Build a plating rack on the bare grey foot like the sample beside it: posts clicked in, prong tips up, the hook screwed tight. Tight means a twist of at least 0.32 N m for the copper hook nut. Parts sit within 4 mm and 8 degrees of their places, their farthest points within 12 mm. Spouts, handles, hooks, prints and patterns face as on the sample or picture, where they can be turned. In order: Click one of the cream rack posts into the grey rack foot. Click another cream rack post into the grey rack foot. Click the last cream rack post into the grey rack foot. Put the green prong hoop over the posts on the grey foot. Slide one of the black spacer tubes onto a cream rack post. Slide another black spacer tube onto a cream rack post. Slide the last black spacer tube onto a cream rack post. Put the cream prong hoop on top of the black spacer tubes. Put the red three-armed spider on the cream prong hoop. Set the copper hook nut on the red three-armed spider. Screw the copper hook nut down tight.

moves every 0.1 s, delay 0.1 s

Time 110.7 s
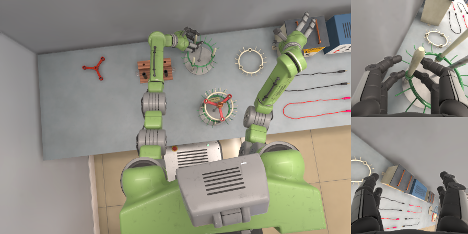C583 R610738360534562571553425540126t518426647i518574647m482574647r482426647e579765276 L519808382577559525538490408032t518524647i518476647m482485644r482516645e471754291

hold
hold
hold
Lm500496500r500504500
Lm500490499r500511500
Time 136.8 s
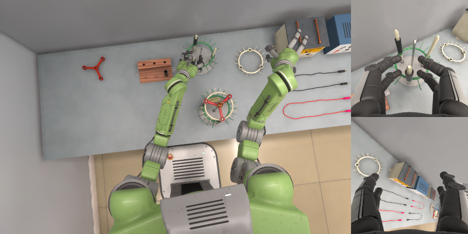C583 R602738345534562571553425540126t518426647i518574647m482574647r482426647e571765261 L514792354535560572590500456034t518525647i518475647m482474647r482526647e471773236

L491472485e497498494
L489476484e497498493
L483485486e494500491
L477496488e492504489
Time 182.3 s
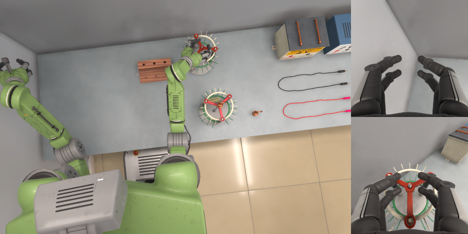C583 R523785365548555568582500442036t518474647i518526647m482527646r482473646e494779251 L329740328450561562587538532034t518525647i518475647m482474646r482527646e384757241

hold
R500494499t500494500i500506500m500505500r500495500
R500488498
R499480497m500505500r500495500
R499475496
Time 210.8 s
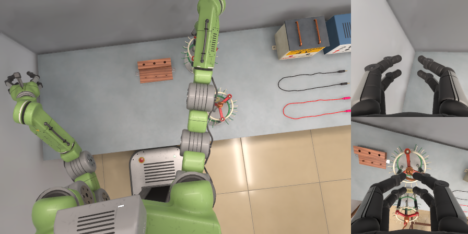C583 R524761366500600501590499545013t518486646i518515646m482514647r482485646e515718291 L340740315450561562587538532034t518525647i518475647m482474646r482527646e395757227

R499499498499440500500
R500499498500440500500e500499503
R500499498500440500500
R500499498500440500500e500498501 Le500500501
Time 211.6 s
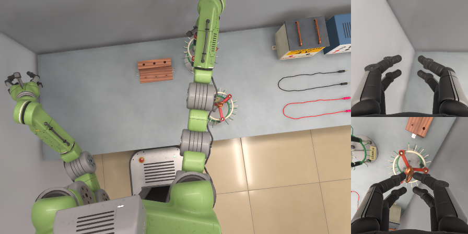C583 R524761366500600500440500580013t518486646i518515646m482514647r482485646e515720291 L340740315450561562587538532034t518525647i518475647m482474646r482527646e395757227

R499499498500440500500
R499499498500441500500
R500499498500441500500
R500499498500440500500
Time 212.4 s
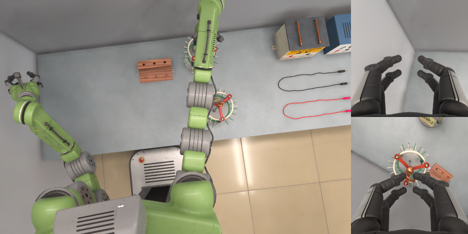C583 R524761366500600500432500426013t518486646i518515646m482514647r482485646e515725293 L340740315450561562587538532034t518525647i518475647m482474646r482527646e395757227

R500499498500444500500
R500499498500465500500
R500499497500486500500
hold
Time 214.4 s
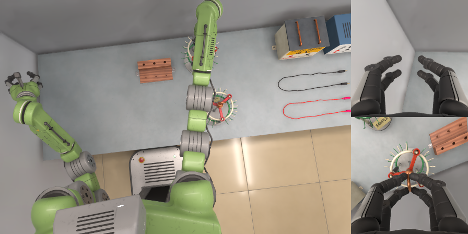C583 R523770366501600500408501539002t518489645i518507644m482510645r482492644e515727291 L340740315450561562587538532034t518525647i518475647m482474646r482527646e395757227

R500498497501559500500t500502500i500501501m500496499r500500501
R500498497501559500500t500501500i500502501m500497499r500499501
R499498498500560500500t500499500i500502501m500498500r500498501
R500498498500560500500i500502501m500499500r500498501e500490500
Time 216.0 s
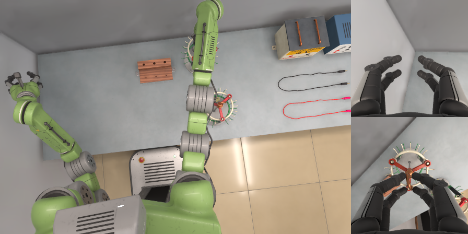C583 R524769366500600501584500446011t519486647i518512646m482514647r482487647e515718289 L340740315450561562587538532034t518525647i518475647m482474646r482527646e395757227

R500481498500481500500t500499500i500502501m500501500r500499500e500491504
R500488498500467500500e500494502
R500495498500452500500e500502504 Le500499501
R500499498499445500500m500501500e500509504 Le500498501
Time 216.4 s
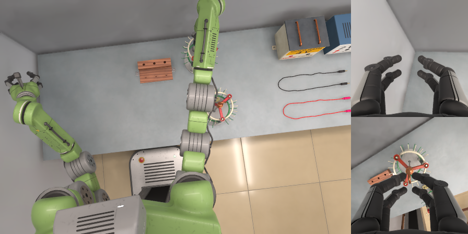C583 R524761366500600501597500475011t519486646i518513646m482513647r482486647e515715290 L340740314450561562587538532034t518525647i518475647m482474646r482527646e395757227

R500499498500444499500
R500499498500444500500
R499500498500444500500
R500499498500444500500e500501501
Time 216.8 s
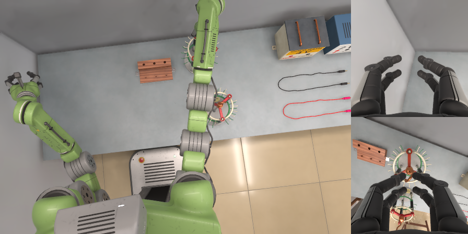C583 R524761366500600500585500553012t519486646i518514647m482514647r482486647e515719291 L340740315450561562587538532034t518525647i518475647m482474646r482527646e395757227

R500499498500444500500
R500499498500444500500e500500502
R500500498500443499500e499500502
R500499498500443499500e499497501 Le499502504
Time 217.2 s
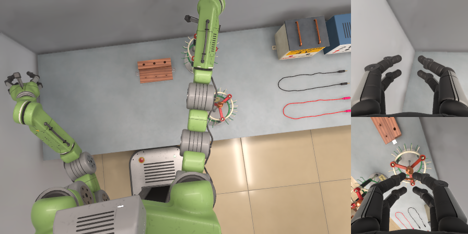C583 R523761366500600500520500598012t519486646i518514647m482514647r482486647e515720291 L340740314450561562587538532034t518525647i518475647m482474646r482527646e396756226

R500499498500443500500
R499499498500444500500e500500502
R500499498500444500500
R500499498500444500500e499498501 Le500500501
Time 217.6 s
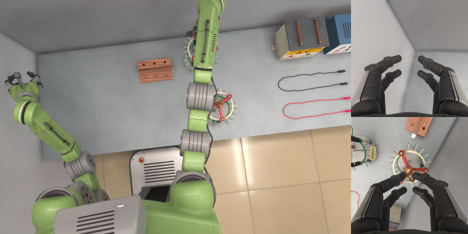C583 R523761366500600501441500581012t519486646i518514647m482514647r482486647e515720291 L340740315450561562587538532034t518525647i518475647m482474646r482527646e395757227

R500499498500447499500
R500499498500467499500
R499500498500487500500
hold
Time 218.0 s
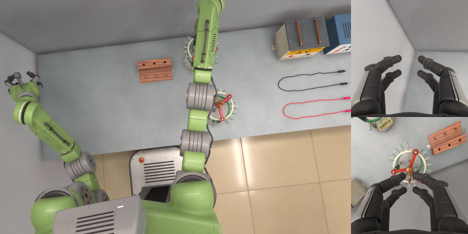C583 R524761366501600500403500524012t519486646i518514647m482514647r482486647e515721291 L340740314450561562587538532034t518525647i518475647m482474646r482527646e395757227

R500499498
hold
hold
R500507498499504500500
R501516498499507500500
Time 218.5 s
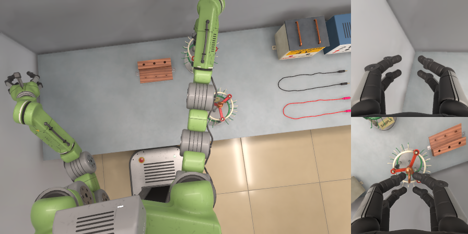C583 R524761366500600501403500523012t519486646i518514647m482514647r482486647e515721291 L340740315450561562587538532034t518525647i518475647m482474646r482527646e395757227

R501520498500508500500
R501519498500512500500
R500511498500529500500
R500502498500547500500
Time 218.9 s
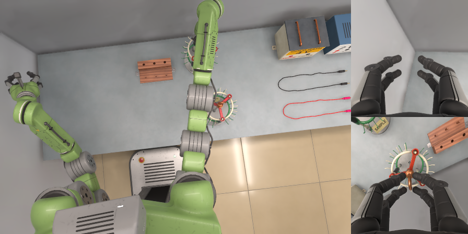C583 R524770366500600499408500540012t519486646i518514647m482514647r482486647e515725291 L340740315450561562587538532034t518525647i518475647m482474646r482527646e395757227

R500499498501556500500
R500499498501558500500
R500499498500558500500m500498499
R500499498500559500500e499492501
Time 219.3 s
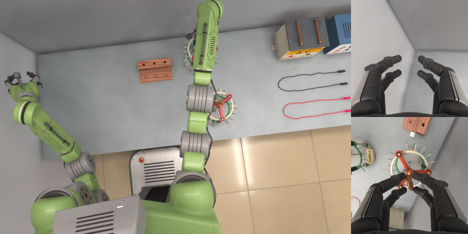C583 R524770366500600500465500594013t519485646i518514647m482516647r482486647e515721290 L340740314450561562587538532034t518525647i518475647m482474646r482527646e395757227

R500499498500558500500e499498502
R500500498500558500500t500501500m500497499e500501502
R500499498500558500500e500500501
R500499498500559500500e500500502
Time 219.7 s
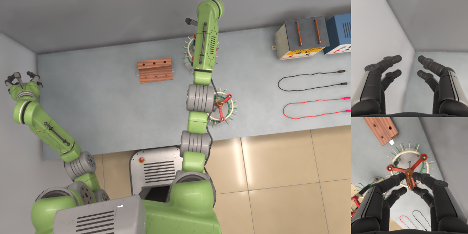C583 R524770366500600500548500588013t519485647i518514647m482516647r482486647e515719290 L340740315450561562587538532034t518525647i518475647m482474646r482527646e395757227

R500499498500559500500m500497499e500500501
R500499498500558499500t500502500e500500501
R500499498500559499500e499499502
R500499498500559500500m500497499e500499502
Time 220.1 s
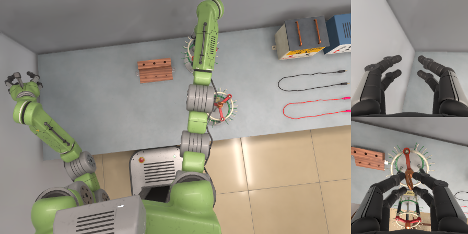C583 R524770366500600499598500522014t519484647i518514647m482515647r482486647e515720290 L340740315450561562587538532034t518525647i518475647m482474646r482527646e395757227

R500500498500559500500
R501499498500553500500t500503499e500495499
R500491498
R500484498500500500500
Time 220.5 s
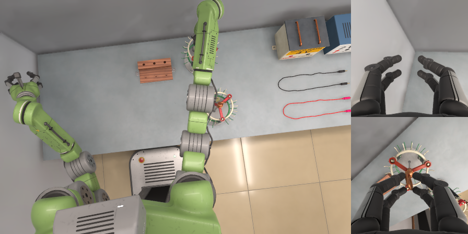C583 R524770366500600499585500447014t519485647i518514647m482514646r482486647e515718290 L340740315450561562587538532034t518525647i518475647m482474646r482527646e395757227

R500478498500486499500m500500501
R500480498500480500500t500500499m500502501e500493504 Le500499501
R500487498500465500500t500499500e500500504 Le500498501
R500495498500449500500t500498500
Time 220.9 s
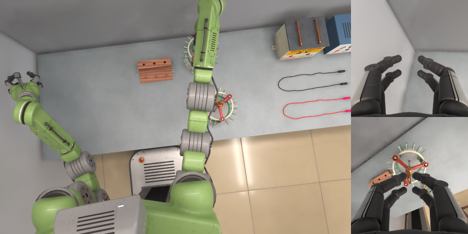C583 R524762366500600499594500467011t519487646i518514647m482514647r482486647e515714290 L340740314450561562587538532034t518525647i518475647m482474646r482527646e395757227

R499499498500442500500
R500500498500440501500
R500499498500440501500
R500499498500439500500
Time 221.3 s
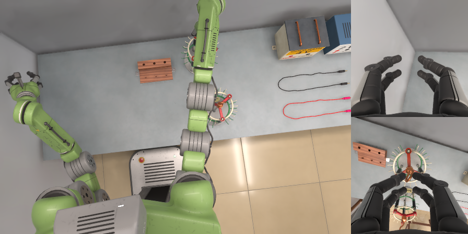C583 R524761366500600499587500549013t519485646i518514647m482514647r482486647e515717291 L340740315450561562587538532034t518525647i518475647m482474646r482527646e395757227

R500499498500440500500e500502502
R500499498500440500500
R500499498500439500500e500500502
R500500498500439500500
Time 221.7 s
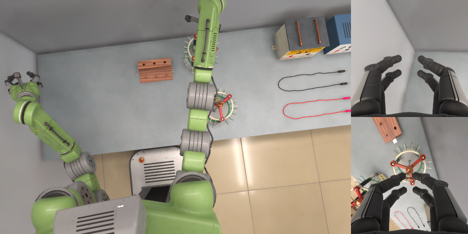C583 R524761366500600500517500598013t519485646i518514647m482514647r482486647e515719292 L340740314450561562587538532034t518525647i518475647m482474646r482527646e395757227

R499499498500440500500e500498501 Le500500501
R500500498500440500500
R500499498500440500500
R500500498500439500500
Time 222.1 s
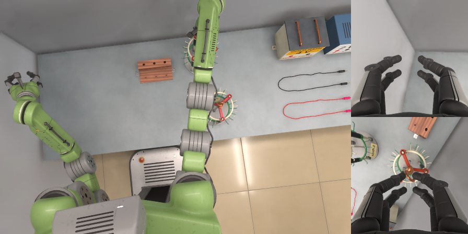C583 R524761366500600500435500576013t519485646i518514647m482514647r482486647e515720292 L340740315450561562587538532034t518525647i518475647m482474646r482527646e395756227

R500498498500439500500
R500499498500439500500
R499499498500439500500
R499499498500440500500
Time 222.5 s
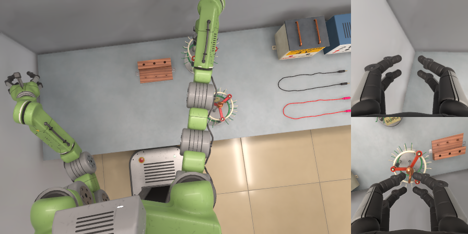C583 R524761366500600500400500497013t519485646i518514647m482514647r482486647e515723293 L340740315450561562587538532034t518525647i518475647m482474646r482527646e395756227

R500499498500440500500
R500499497500440500500
R500499497500440500500
R500499498500444500500
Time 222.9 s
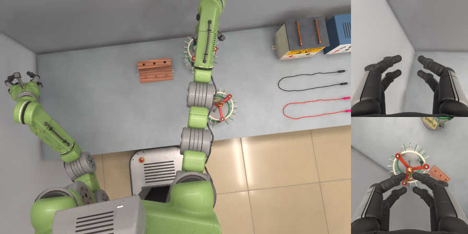C583 R524761366500600500439500421013t519485646i518514647m482514647r482486647e516725293 L340740315450561562587538532034t518525647i518475647m482474646r482527646e395756227

R500499498500464500500
R500498497500486500500
hold
hold
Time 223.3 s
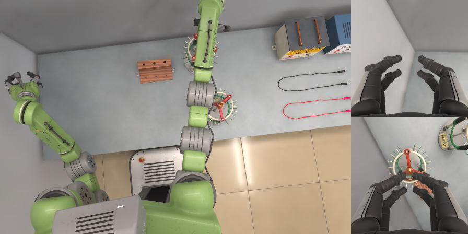C583 R524761366500600500478500402013t519485646i518514647m482514647r482486647e516726294 L340740315450561562587538532034t518525647i518475647m482474646r482527646e395756227

R499508498501506500500t500502500i500497500m500497500r500503500
R498518498501511500500t500503499i500494498m500494498r500505498
R499523497500513500500t500514494i500479490m500479490r500521490
R500520498500516500500t500501500i500499500m500498500r500501500
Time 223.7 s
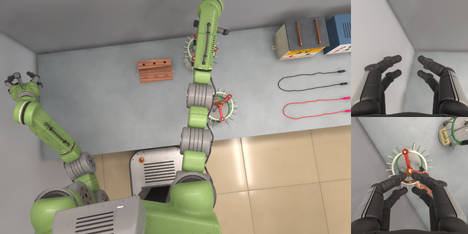C583 R523766366500600500468500405007t519488646i518510646m482511646r482489646e515729293 L340740314450561562587538532034t518525647i518475647m482474646r482527646e395756227

R500513498500531500500t500509496i500487494m500486494r500514494
R499504497500546500500t500497503i500507504m500505503r500495503
R499498497500554500500t500501500i500498500m500497499r500503499
R499498497500556500500t500497502i500506503m500505502r500495502
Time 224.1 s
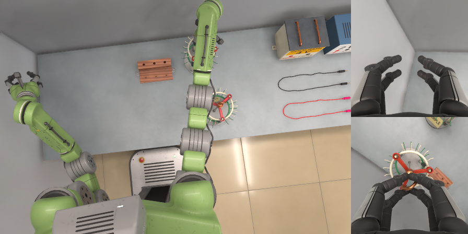C583 R523771366500600500426500433000t519491645i518506644m482507645r482493645e515732292 L340740315450561562587538532034t518525647i518475647m482474646r482527646e395756227

R500499498500556500500i500506502r500496502
R500499498500556500500i500507502r500495502
R500499498500556500500i500506502r500495502
R500499498500556500500i500505502
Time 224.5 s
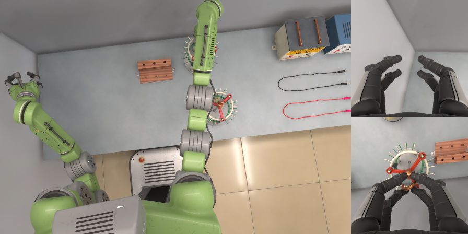C583 R523771366500600500400500509005t519489646i518510646m482510646r482491646e515729292 L340740315450561562587538532034t518525647i518475647m482474646r482527646e395756227

R500499498500556500500r500495501
R500499498500556500500r500495502
R500500497500556500500
R500500497501556500500r500495502
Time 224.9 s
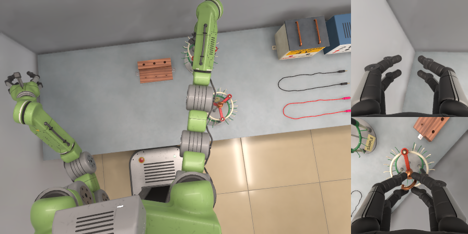C583 R523771366500600500438500579007t519489647i518512647m482511647r482491646e515726291 L340740315450561562587538532034t518525647i518475647m482474646r482527646e395756227

R500500497501556500500r500494502e500495500
R500501497500556500500i500502500
R499502498500557500500r500492503
R499503498500553500500e500495500
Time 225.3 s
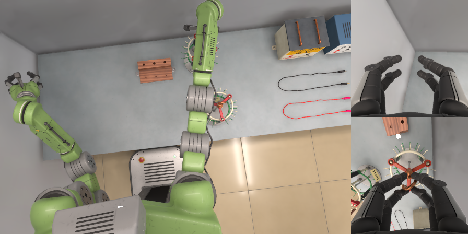C583 R524771366500600500515500599007t519489647i518511647m482511647r482492646e515723290 L340740315450561562587538532034t518525647i518475647m482474646r482527646e395756227

R499503498500534500500r500491503
Rr500490503
Rr500489504
hold
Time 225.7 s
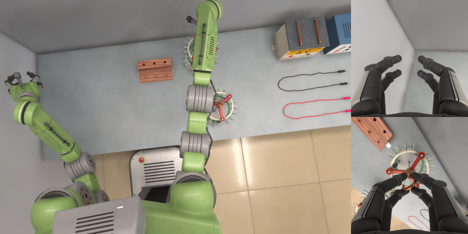C583 R524771366501600500552500586006t519489647i518511646m482511647r482492645e515721290 L340740314450561562587538532034t518525647i518475647m482474646r482527646e395757227

R499503498500499501500t500497500i500506501m500503500r500485504
R499502498500485501500t500492500i500512501m500509500r500478503
R499499498500469500500t500486500i500520500m500514500r500469502
R500490498500465500500t500483500i500527499m500517500r500465499
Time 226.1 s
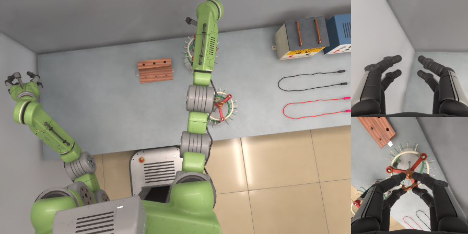C583 R523771366500600500538500592016t519484647i518516647m482515647r482481648e515721290 L340740315450561562587538532034t518525647i518475647m482474646r482527646e395757227

R500480498500470500500t500485500i500517499m500515500r500485498
R500475498500482500500t500491500i500506500r500500499
R500474496501493500500r500508500
R499474491505499500500i500497501r500507500e498499491
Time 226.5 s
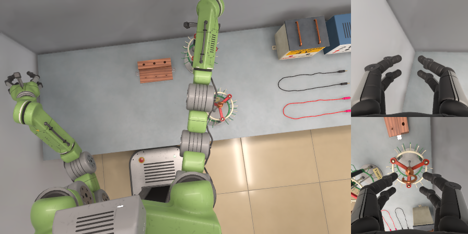C583 R523764366500600500503500600052t519467647i518536646m482531647r482461647e515719290 L340740315450561562587538532034t518525647i518475647m482474646r482527646e395757227

R498475483509500499500m500501500e497511478
R497480475513500498500i500499500e495522467 Le500499501
R496482470516501498500r500501500
R496485466517501498500
